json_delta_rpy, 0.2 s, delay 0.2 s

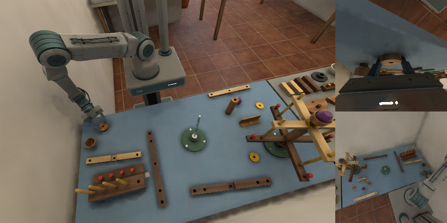R 273 -326 16, 62 35 -71, -50 86 -1, 54. Base. Camera 767 -11 799, -53 9 -84, 24 97 -5

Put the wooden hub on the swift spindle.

{"arm": {"position": {"x": 2.7, "y": 6.1, "z": 8.7}, "grip": 0.41}}
